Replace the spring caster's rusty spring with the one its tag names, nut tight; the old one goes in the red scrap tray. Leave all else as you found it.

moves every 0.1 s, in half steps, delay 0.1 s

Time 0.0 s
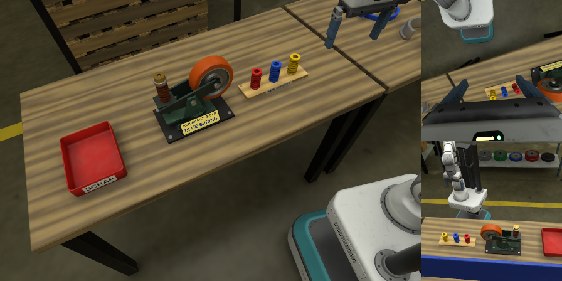C555 R583600394499600500402499480110e642564326

hold
B500500503
B500500511
B500500523
B500500538
R498500498 B500500552
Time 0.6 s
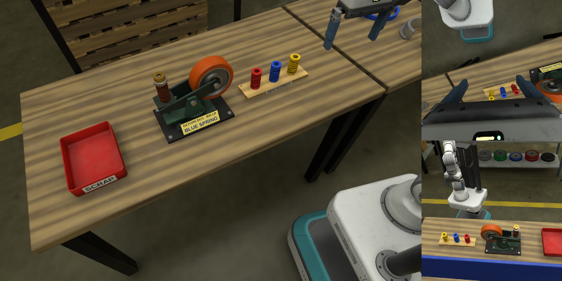C555 R581600393499600500403499478110e641564326

B500500564
B501500577
R498500500 B501501589
B501500599
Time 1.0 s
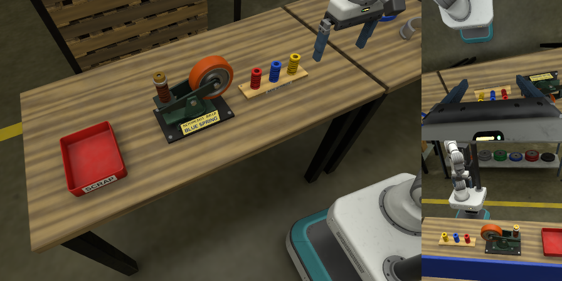C555 R571600383500600500406499465110e640564325

R500500498 B501501607
R500500498 B502502612
R498500500500498500500 B501502615
B501502619
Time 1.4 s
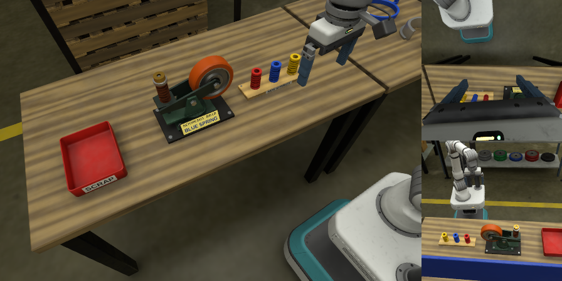C555 R557600365500600499416500446110e637564323

R500500498 B501504617
B501503615
R504498500 B500503609
B501505600
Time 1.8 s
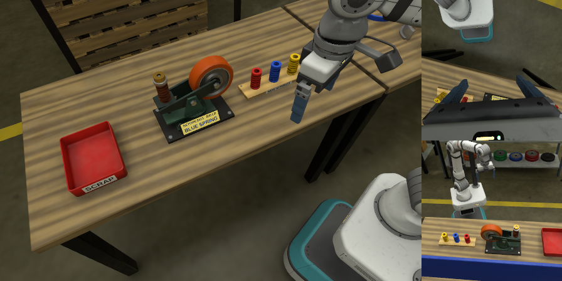C555 R547600342499600499432499427110e634564321

B499503588
B499504578
B499506564
R496504502 B498504551
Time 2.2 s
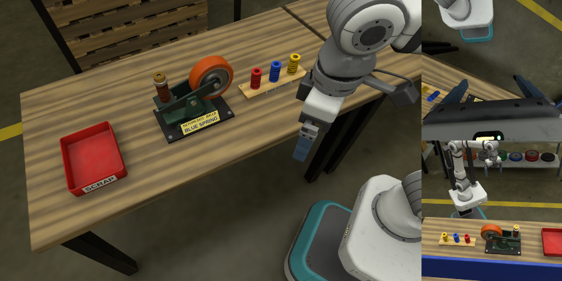C555 R541600323500600499446499416110e631564318

B499505539
R498500502500502500500 B500506527
B504505520
B512506521
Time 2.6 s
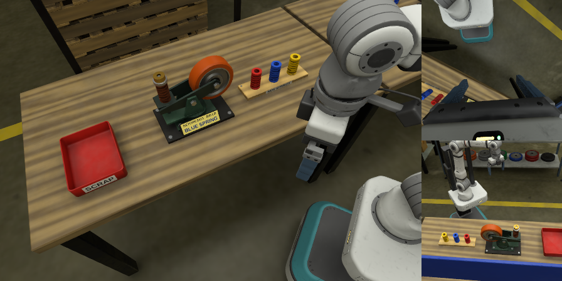C555 R541600316500600499451499413110e631564317

B522506524
B531505525
B540504527
B547504532
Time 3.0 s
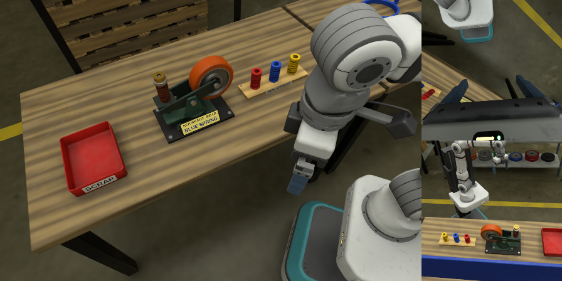C555 R533600310500600499460499409110e624564318

B551503539
B554503548
B556504554
B557504558
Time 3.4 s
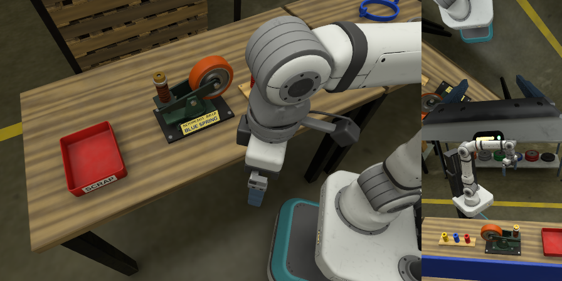C555 R514600306500600499470499405110e605564323

B556505557
B554505554
R500502498 B549505549
B544506541
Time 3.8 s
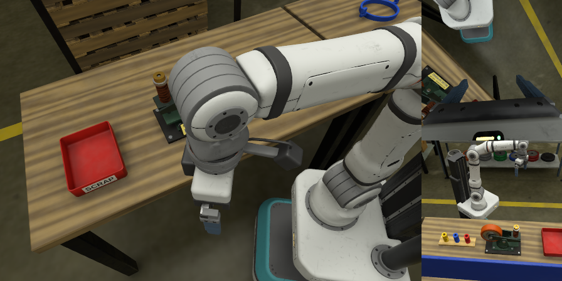C555 R495600295500600499485499401110e582564327

B537507530
B528507519
R502498502 B518507508
R502498502 B509508498
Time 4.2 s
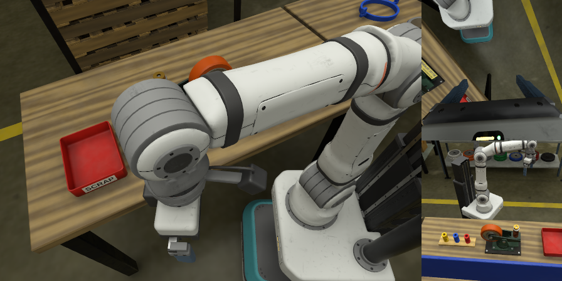C555 R485600287500600499495499400110e567564327

hold
hold
hold
R498502510500510500460 B500500500
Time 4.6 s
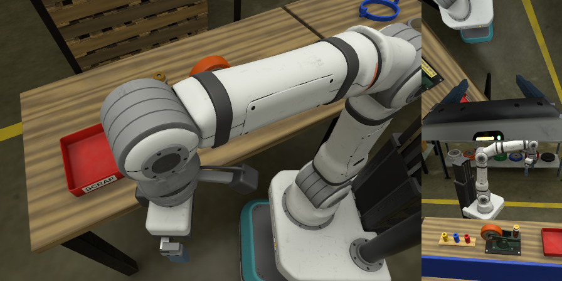C555 R483600287500600499495499400110e564564327

R494504524502522500460
R485508548502542500460
R481508568500562500460
R474512594500584502460
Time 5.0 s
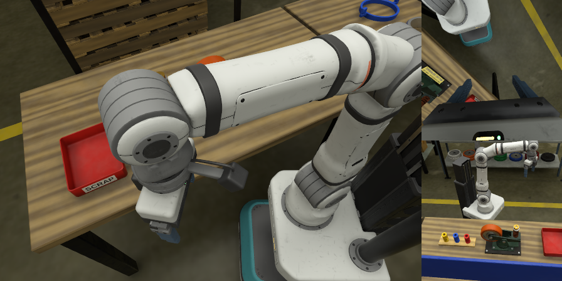C555 R481601294500600500474500403088e564564328

R468518607500600500500
R468518615500606500500
R466520619502608500500
R464520619502610500500
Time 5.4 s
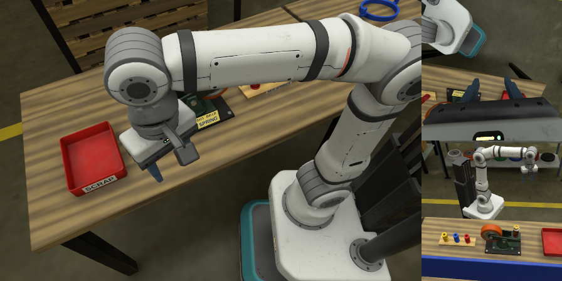C555 R474605319500600499412500452052e565564329

R466520619502612500500
R464518619502610502500
R464518619502610502500
R466518619502610500500
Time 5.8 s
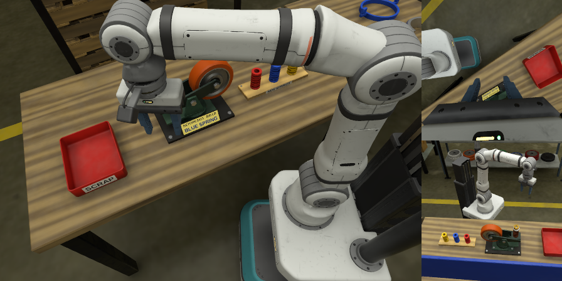C555 R467609344500600499404500529052e558564330

R466520619502610500500
R464520619502610500500
R464520619502610500500
R464520619502610500500
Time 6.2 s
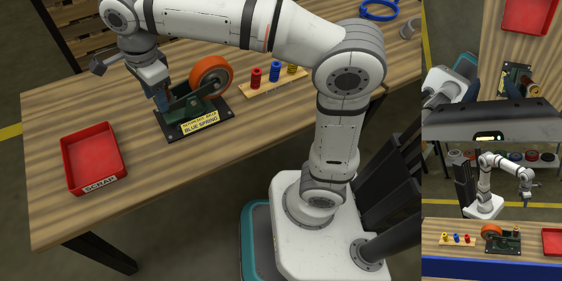C555 R461612365500600499446501584052e549566334

R466518613502606500500
R470516599502592500500
R474514584502576502500
R481510558502554502500
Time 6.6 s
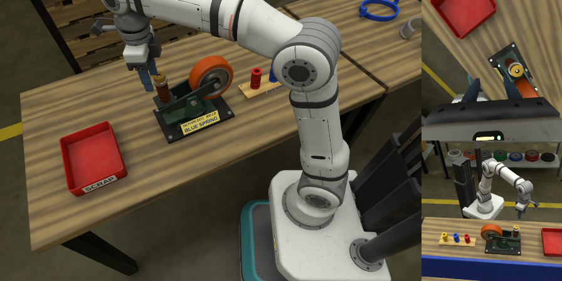C555 R454616389500600499519501598052e535571346

R489506536502534500500
R494502514
R498500504500504500500
hold
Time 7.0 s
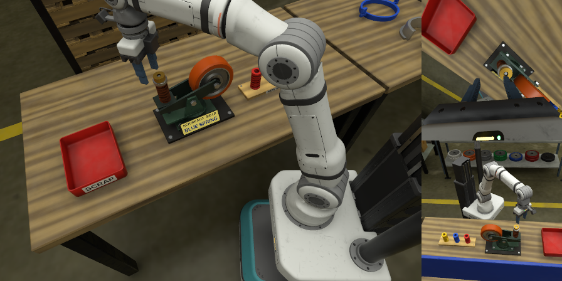C555 R452617394500600500534500594052e532572348

hold
R500500500
hold
R500500502
R504500508500502500500
R508502518500504500500
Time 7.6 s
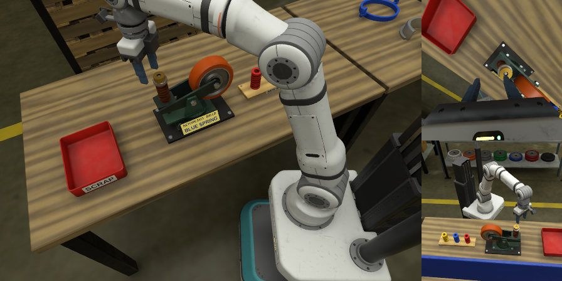C555 R452617395500600500535500594052e532572349

R511504530500506500500
R513506540500508500500
R513504536502508500500
R510504524502506500500
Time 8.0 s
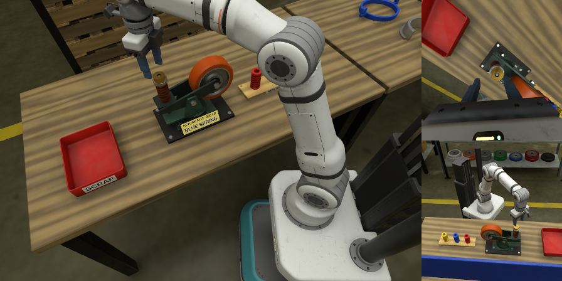C555 R455618402500600500540500592052e532573351

R506502512500504500500
hold
hold
R500498498
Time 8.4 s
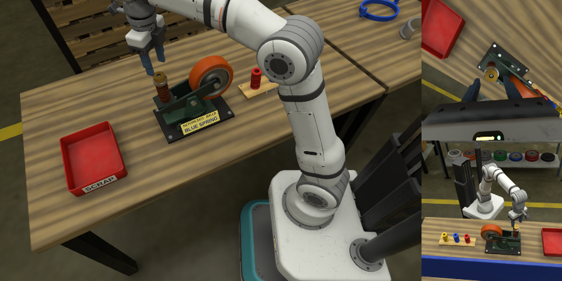C555 R456618404500600500541500591052e532573352

hold
hold
R500512498
R500526498
R500538498
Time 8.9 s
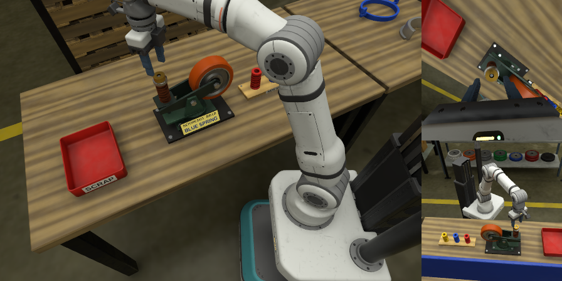C555 R456620403500600500541500591052e532573352

R502540498500500500495
R502534500
R500522500
R500510500
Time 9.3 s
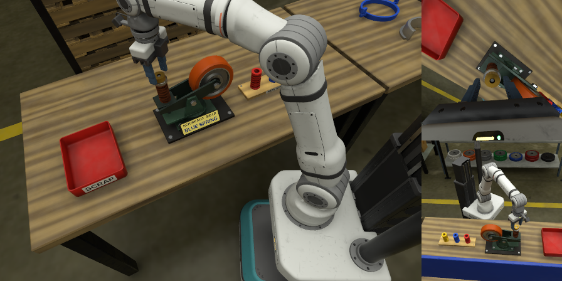C555 R456627403500600500541500591052e533573351

hold
R500500500
R500500500500500500479
hold
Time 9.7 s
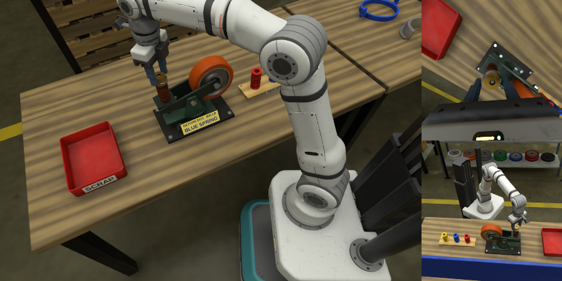C555 R456628403500600500541500591047e533573351

hold
hold
hold
hold
R500500498500468500500
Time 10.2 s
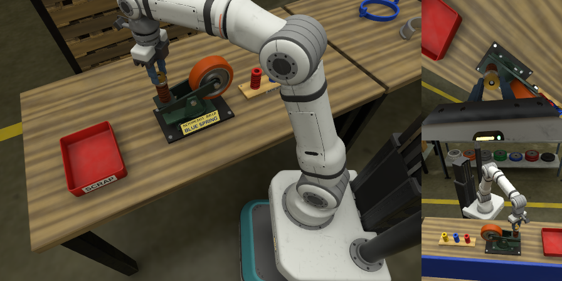C555 R456628403500600500541500591035e533573351

R500500498500432500500
R500498498500402500500
R500498498500386500500
R500498498500376498500
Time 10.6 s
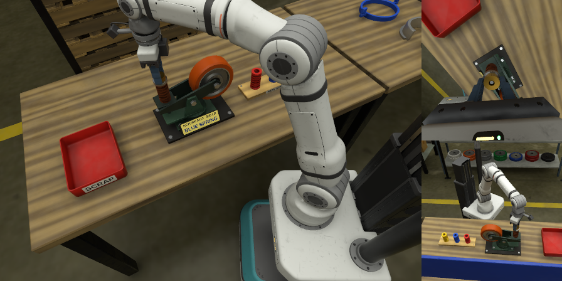C555 R456628403500600500491500600035e533573351

R500498498500374498500
R500498496498374498500
R500498496498374498500
R500498496498372498500
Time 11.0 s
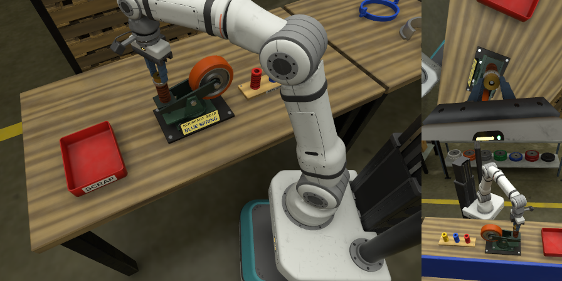C555 R456628403500600501412500547035e533573351

R500498496498372498500
R500498496498374498500
R500498496498374498500
R500498496498374498500
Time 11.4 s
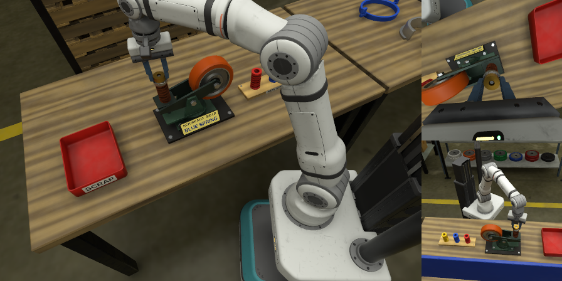C555 R456628404499600501405499470035e533572351

R502498496500374498500
R502498496500372498500
R502498496500372498500
R502498496500374496500
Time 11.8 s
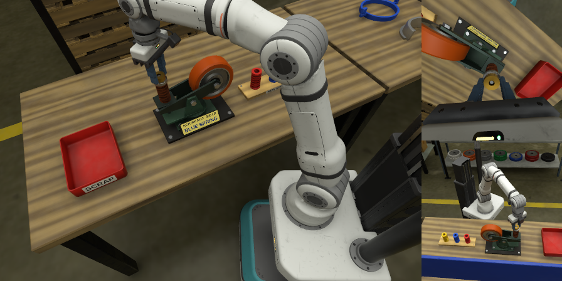C555 R456628403499600500464500407035e533572351

R502498496500374498500
R502498498500374498500
R502498498500374498500
R502498498500372498500
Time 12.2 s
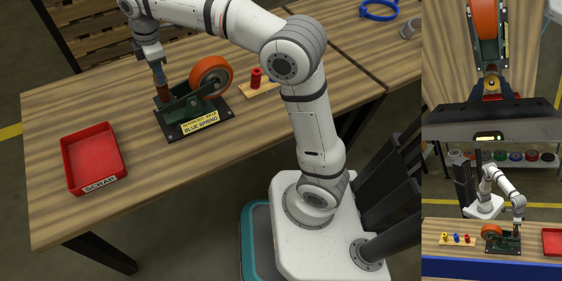C555 R456628403500600500550500413035e533573351

R502498498500372498500
R502498498500374498500
R502498498498374498500
R500498498498374498500
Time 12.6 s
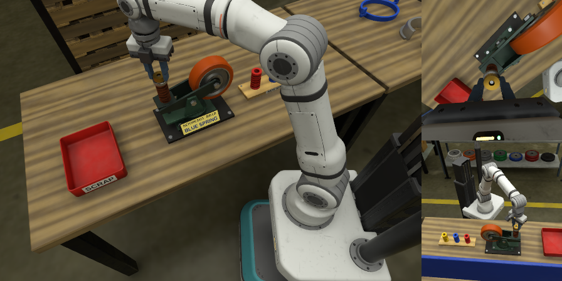C555 R456628403500600500599500486035e533573351

R500498498500378498500
R500498498500394498500
R500498498500414498500
R500498498500450498500
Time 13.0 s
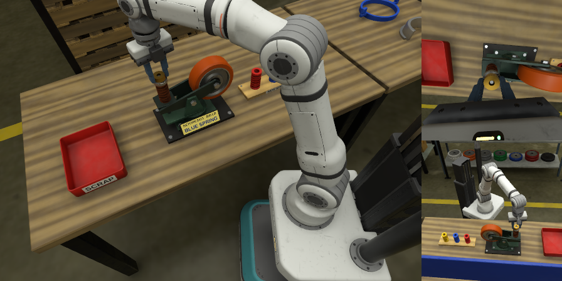C555 R456628403500600500578500562035e533573351

hold
hold
R500498498500500500500
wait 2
R500498498500500500510
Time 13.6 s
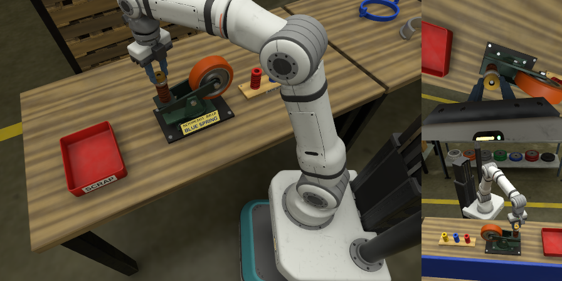C555 R456628403500600500568500573035e533573351

R500498498500500500509
hold
hold
R500498500500508498500
R500500500500542500500
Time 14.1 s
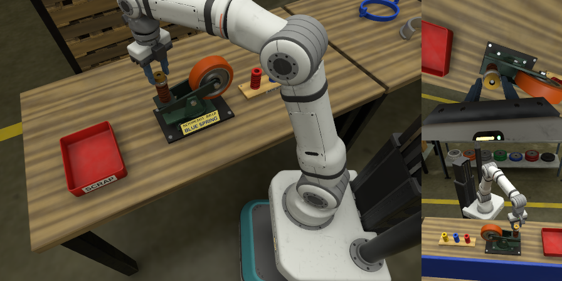C555 R456628403500600500568500573044e533573351

R500500500500580500500
R502500500500608500500
R500500500500620500500
R500500500502624500500
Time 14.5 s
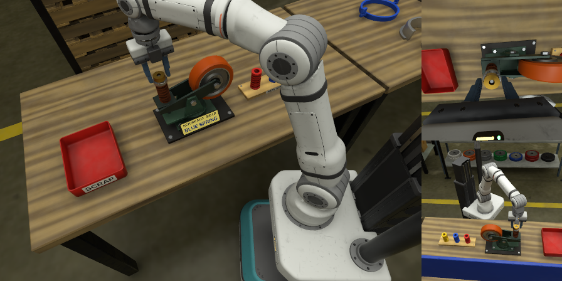C555 R456628403500600500598500522044e533573351

R500498500502626500500
R500498500500626502500
R500500500500624502500
R500500500500624500500
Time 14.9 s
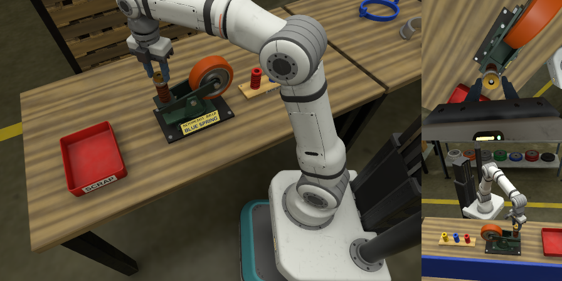C555 R456627403500600500584500446044e533573351

R500500500500624500500
R500500500500626500500
R502500500500626500500
R500500500500626500500
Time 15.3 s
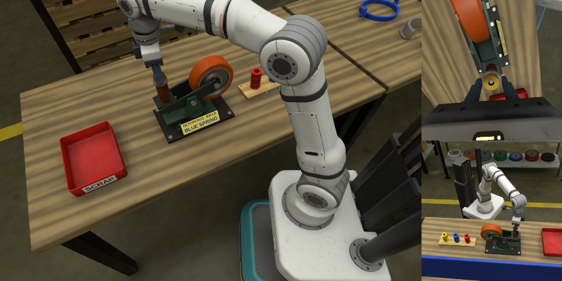C555 R456628403500600500511500401044e533573351

R500500500502624500500
R500498500502624500500
R500498500500624502500
R500500500500626502500
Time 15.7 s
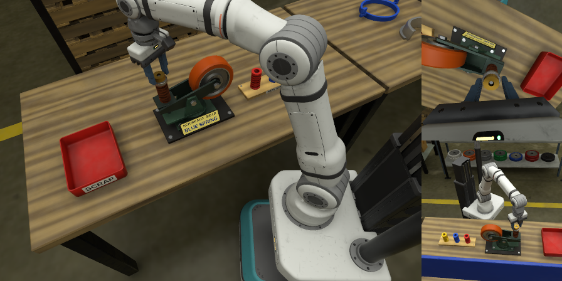C555 R456628403500600500429501429044e533573351

R502500500500626500500
R500500500500624500500
R500500500500624500500
R500500500502626502500
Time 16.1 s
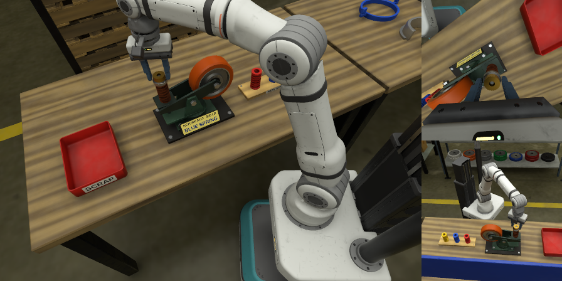C555 R456628403500600500401500511044e533573351

R500500500502624502500
R500498500500616500500
R500500500500602500482
R500500500500564500500
